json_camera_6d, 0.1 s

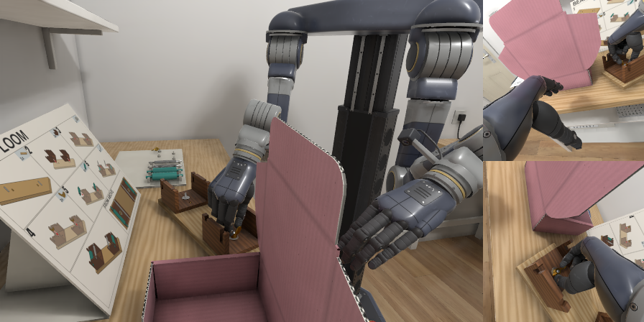R -15 135 604, -8 91 40, -49 31 -82, 7, tips 15 31 124, 15 63 125, 6 43 74, -10 40 66, -22 39 59. L 201 138 471, -38 83 41, 81 8 58, 96, tips 15 12 123, 21 -106 124, 4 -106 125, -13 -107 122, -28 -104 102. Base. Camera 391, 3 -94 -34
{"right": {"position": [-0.015, 0.135, 0.604], "rotation": [0.871, 0.262, -0.417, -0.485, 0.313, -0.817], "gripper": 0.007, "thumb": [0.015, 0.031, 0.124], "index": [0.015, 0.063, 0.125], "middle": [0.006, 0.043, 0.074], "ring": [-0.010, 0.040, 0.066], "little": [-0.022, 0.039, 0.059]}, "left": {"position": [0.201, 0.138, 0.471], "rotation": [-0.454, -0.547, 0.704, 0.808, 0.080, 0.583], "gripper": 0.096, "thumb": [0.015, 0.012, 0.123], "index": [0.021, -0.106, 0.124], "middle": [0.004, -0.106, 0.125], "ring": [-0.013, -0.107, 0.122], "little": [-0.028, -0.104, 0.102]}, "base": [0.000, 0.000, 0.000]}

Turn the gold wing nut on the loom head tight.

{"right": {"position": [-0.015, 0.135, 0.602], "rotation": [0.541, 0.373, -0.754, -0.838, 0.159, -0.522], "gripper": 0.005, "thumb": [0.016, 0.032, 0.124], "index": [0.015, 0.062, 0.125], "middle": [0.006, 0.043, 0.074], "ring": [-0.010, 0.040, 0.065], "little": [-0.021, 0.039, 0.059]}, "left": {"position": [0.201, 0.138, 0.470], "rotation": [-0.454, -0.547, 0.703, 0.808, 0.080, 0.583], "gripper": 0.096, "thumb": [0.015, 0.012, 0.123], "index": [0.021, -0.106, 0.124], "middle": [0.004, -0.106, 0.125], "ring": [-0.013, -0.107, 0.122], "little": [-0.028, -0.104, 0.102]}, "base": [0.000, 0.000, 0.000]}
